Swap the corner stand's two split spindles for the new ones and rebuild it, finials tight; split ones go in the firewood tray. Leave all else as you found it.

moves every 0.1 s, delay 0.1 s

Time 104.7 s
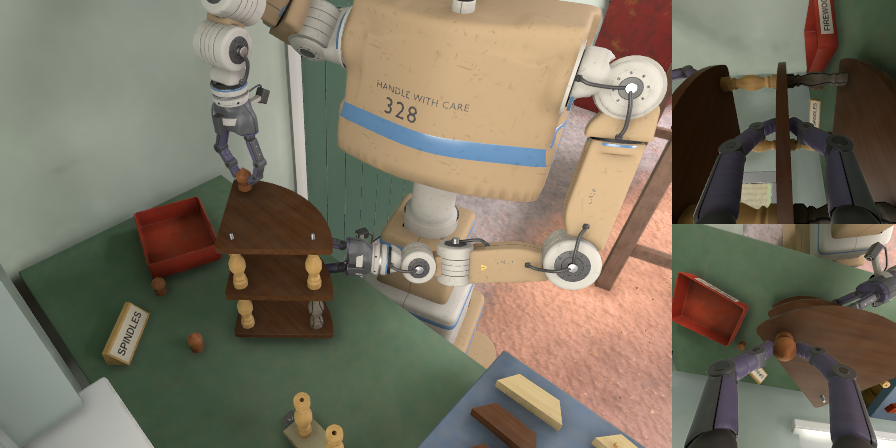C541 R457627430500600500592500461020t500482645i500519646e433542476 L481667418400500509499600499006t500511645i500489646e604651401

R502499500500443500500
R502498501499444500500
R501498501499443500500e502498501
R501498501500442500500
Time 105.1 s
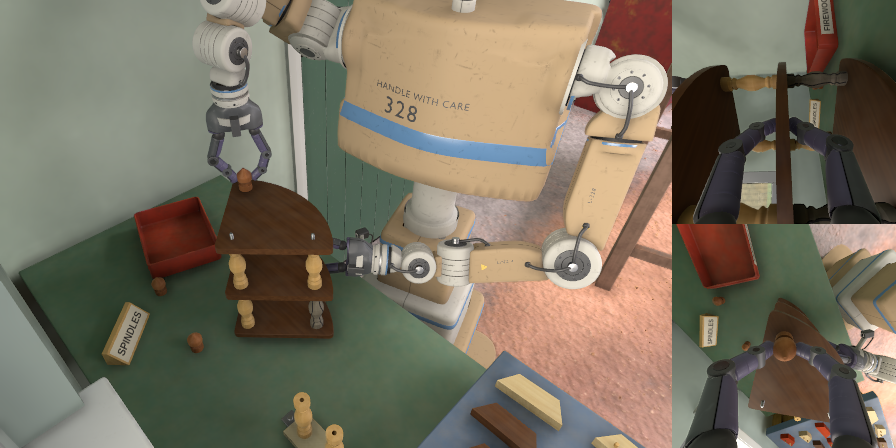C541 R457627430501600500590500543020t500482645i500519646e434541477 L481667418400499509499600499006t500511645i500489646e604650401

R502498500500443500500
R502499500500444500500
R501499501499444500500e502498501
R501498501499444500500
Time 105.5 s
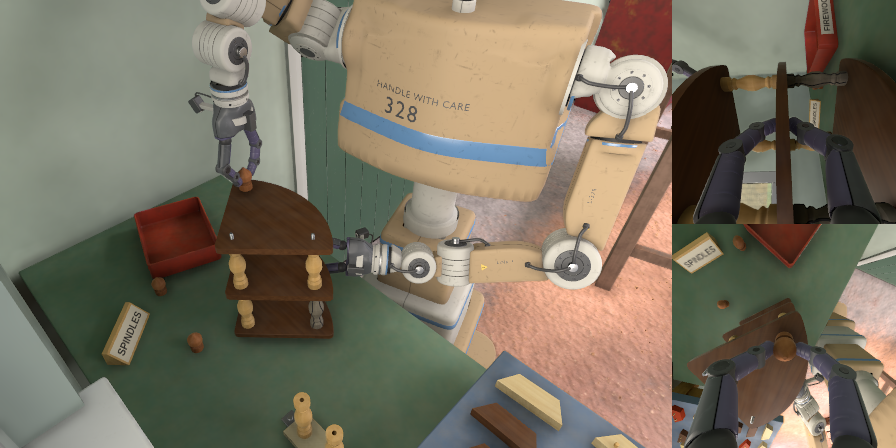C541 R457627430500600500528499596020t500482645i500519646e434540477 L481667418400500509499600499006t500511645i500489646e604650401

R502498501499444500500
R502498501500443500500e502497499
R501499501500443500500
R501499500500443500500
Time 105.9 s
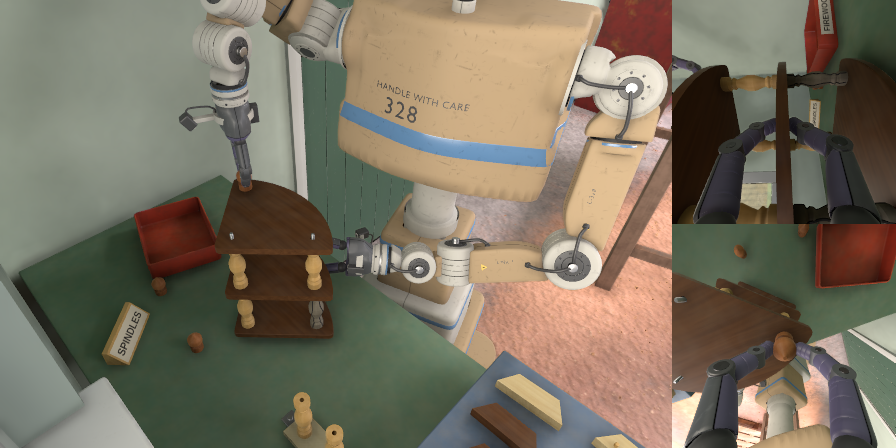C541 R457627430500600500449500586020t500482645i500519646e435539477 L481667418400500509499600499006t500511645i500489646e604650401

R501499501499442500500
R502498501499443500500e498504498
R502498501500443500500
R501499500500444500500
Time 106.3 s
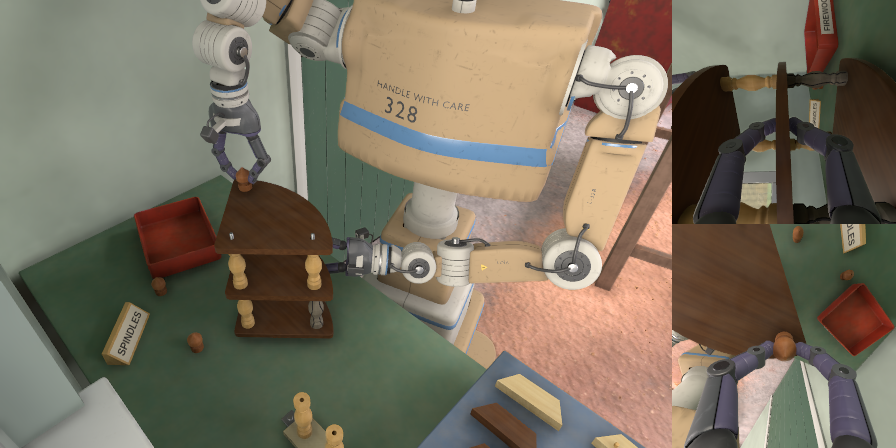C541 R458627430500600500402500518020t500482645i500519646e434540477 L481667418400500509499600499006t500511645i500489646e604650401

R501499500500443500500
R502498501500447500500e502497500
R502497501500467500500
R501496500500488500500
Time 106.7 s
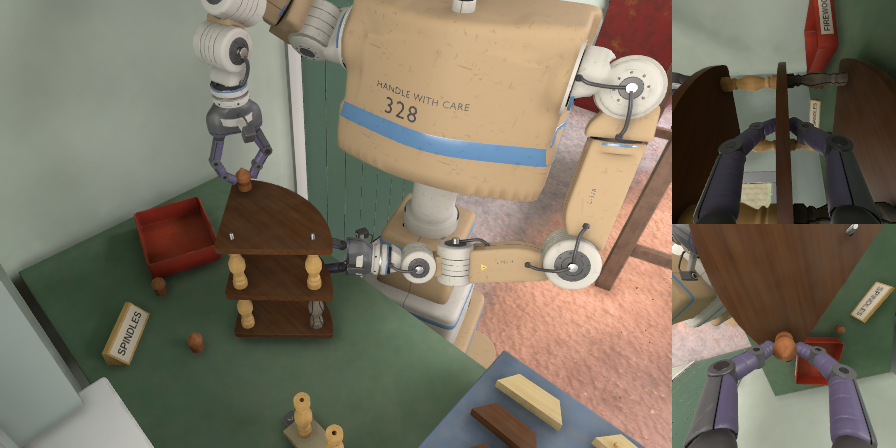C541 R457627430500600501417500444020t500482645i500519646e435539477 L481667418400500509499600499006t500511645i500489646e604650401

R501496500
hold
hold
hold
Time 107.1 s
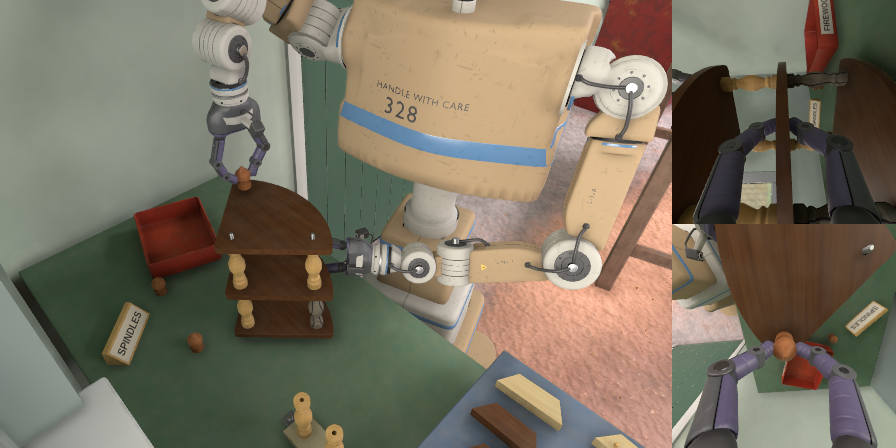C541 R457626430500600501420500440020t500482645i500519646e435539477 L481667418400500509499600499006t500511645i500489646e604650401

R502492501 Lt500489495i500517492
R502486501 Lt500501500i500501500
R501482503500501500500 Lt500502500i500498500
R499482506500503500500 Lt500504500i500496500
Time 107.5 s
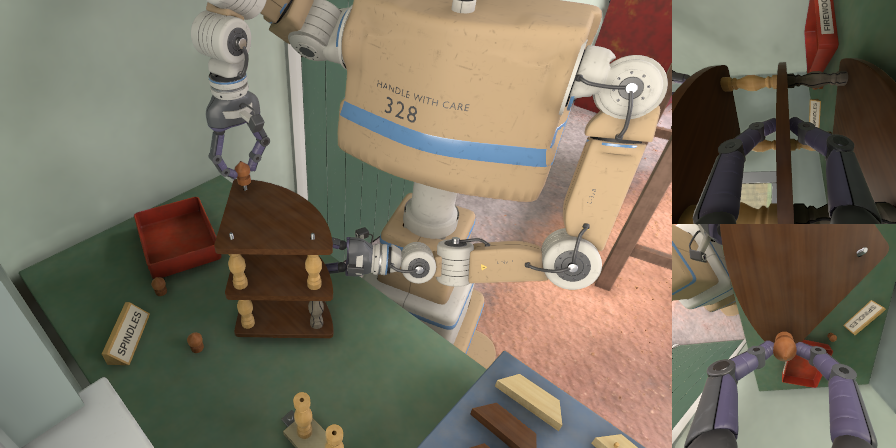C541 R457621431500600500419500441020t500482645i500519646e436537479 L481666418400499509499600499010t500514646i500487646e604650401

R495490515500509500500 Lt500510500i500490500
R492500525500515500500 Lt500513500i500487500
R489511531500520501500 Lt500509500i500490500
R488520532500523501500 L503499501i500495500
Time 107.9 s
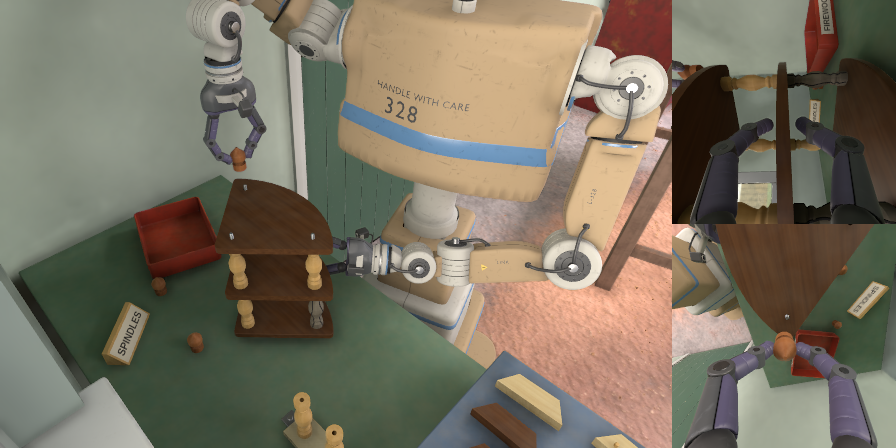C541 R453622440500600500409500458020t500482645i500519646e432540489 L481666418400500509499600499032t500525646i500476646e604650401

R489531525501526500500e485522515 L513498499
R490542518501528500500e485525506 L526498498
R491551514500530501500e484530499 L538498497500501500500
R491556513500532501500e482538497 L544497497
